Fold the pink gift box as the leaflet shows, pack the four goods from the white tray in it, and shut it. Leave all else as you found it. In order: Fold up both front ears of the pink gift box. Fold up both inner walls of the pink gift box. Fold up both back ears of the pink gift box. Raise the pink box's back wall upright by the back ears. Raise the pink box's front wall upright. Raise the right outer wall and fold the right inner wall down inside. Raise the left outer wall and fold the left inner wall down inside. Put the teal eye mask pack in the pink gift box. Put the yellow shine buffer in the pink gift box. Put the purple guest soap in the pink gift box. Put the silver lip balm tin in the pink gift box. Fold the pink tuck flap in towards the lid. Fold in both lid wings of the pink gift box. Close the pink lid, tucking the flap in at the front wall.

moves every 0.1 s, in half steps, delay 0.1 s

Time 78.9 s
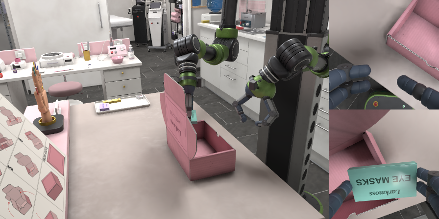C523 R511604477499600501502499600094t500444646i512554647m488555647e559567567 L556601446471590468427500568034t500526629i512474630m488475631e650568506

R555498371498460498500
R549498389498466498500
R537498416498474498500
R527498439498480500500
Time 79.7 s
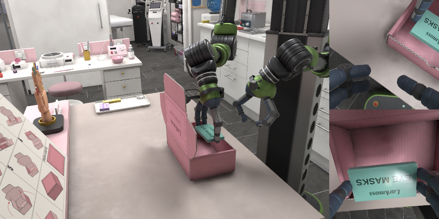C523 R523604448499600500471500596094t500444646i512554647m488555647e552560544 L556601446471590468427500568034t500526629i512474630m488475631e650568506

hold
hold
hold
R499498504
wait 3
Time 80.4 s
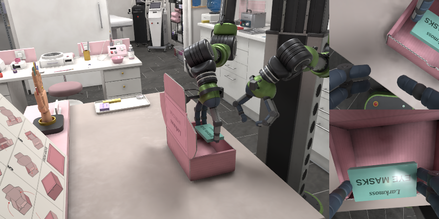C523 R523604448500600500471500596094t500444646i512554647m488555647e552560544 L556601446471590468427500568034t500526629i512474630m488475631e650568506

R500512502500498498500
R502528500
R502546500
R500560500502500500500
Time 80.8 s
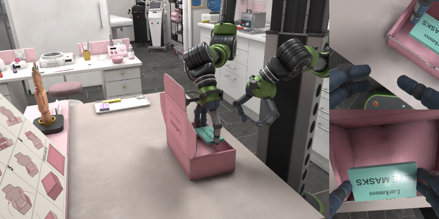C523 R523608448500600500470501596094t500444646i512554647m488555647e552560544 L556601446471590468427500568034t500526629i512474630m488475631e650568506

R500570502
R500570502
R503564503
R503554503
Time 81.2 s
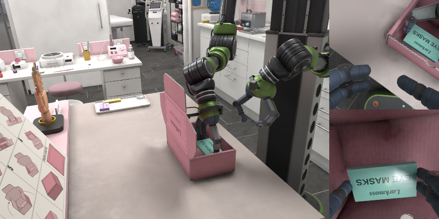C523 R523621448501600501471500596094t500444646i512554647m488555647e552560544 L556601446471590468427500568034t500526629i512474630m488475631e650568506

R500540502
R500528502
R500516502
hold
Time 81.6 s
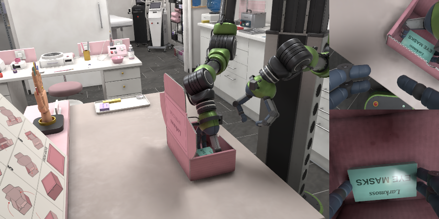C523 R523627448501600501471500596094t500444646i512554647m488555647e552560544 L556601446471590468427500568034t500526629i512474630m488475631e650568506

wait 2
Rt500507500i500494500m500495500
Rt500501500i500500501m500500501
Rt500499500i500502500m500502500
Rt500498500i500503500m500503500
Rt500496500i500503500m500503500
Ri500503500m500503500
Ri500503500
Ri500503500m500502500
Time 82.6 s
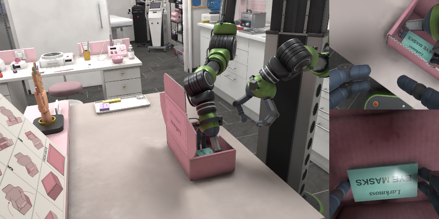C523 R523627448501600501471500596104t500439645i512560647m488560647e552560544 L556601446471590468427500568034t500526629i512474630m488475631e650568506

R500488502t500499500i500502500
R500470502
R500446502
R500422502
R497402515500504500500
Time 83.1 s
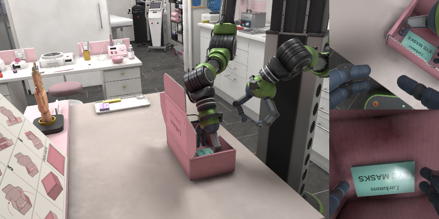C523 R523621448501600500471500596106t500438645i512561647m488561647e552560544 L556601446471590468427500568034t500526629i512474630m488475631e650568506

R488392539500510500500
R476408577500520500500
R464444614500530500500
R455478641500536500500
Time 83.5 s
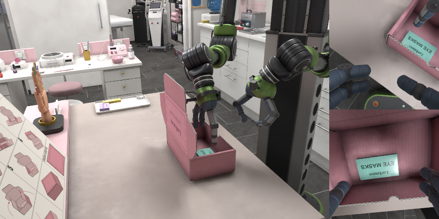C523 R520604456500600500478500598106t500438645i512561647m488561647e554563553 L556601446471590469427500568034t500526629i512474630m488475631e650568506

R452496652502538500500
R452500654502540500500
R452502654502540500500
R447502651502540502500
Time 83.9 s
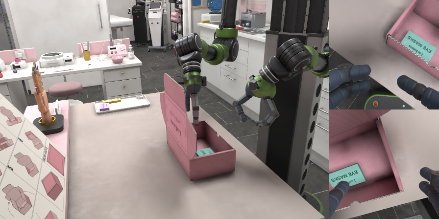C523 R512603483501600499502501600106t500438645i512561647m488561647e561568572 L556600446471590468427500568034t500526629i512474630m488475631e650568506

R438502647502540502500
R424502638502542502500
R407504627502542500500
R393504620502540500500
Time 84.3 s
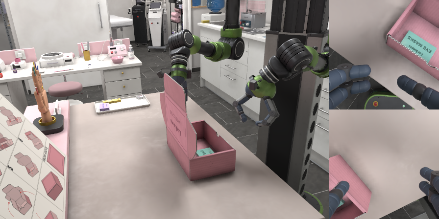C523 R500603508501600499527500596106t500438645i512561647m488561647e568568580 L556600446471590468427500568034t500526629i512474630m488475631e650568506

R386506615502540502500
R386506613502540502500
R385504611500540502500
R383504612500540502500
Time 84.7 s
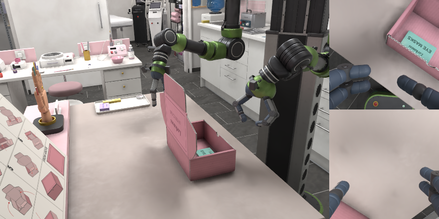C523 R480604528501600499549500587106t500438645i512561647m488561647e564568578 L556601446471590468427500568034t500526629i512474630m488475631e650568506

R384504614502540502500
R384504614502540502500
R384504614502540502500
R383504612502540502500
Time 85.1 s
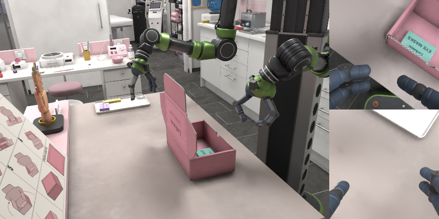C523 R460605548501600499569500572106t500438645i512561647m488561647e553567577 L556601446471590468427500568034t500526629i512474630m488475631e650568506

R383504612502540502500
R386502613500540502500
R386502613500540502500
R392502606500538502500
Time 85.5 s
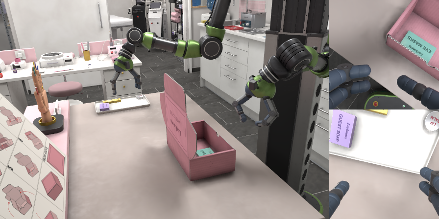C523 R439605568501600499585500553106t500438645i512561647m488561647e537563579 L556601446471590468427500568034t500526629i512474630m488475631e650568506

R404502593502534502500
R423500576502528502500
R443500558502520502500
R463498537500514502500
